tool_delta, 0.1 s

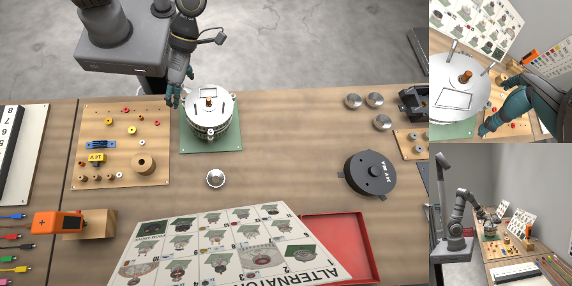R -79 522 342, 1 100 1, -44 1 -90, 81, tips 12 -10 103, 18 89 104, 3 89 106. Base. Camera 674, 1 94 35, 100 -1 0

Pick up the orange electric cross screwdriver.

R499509494499500499495t500508501i500491501m500492500
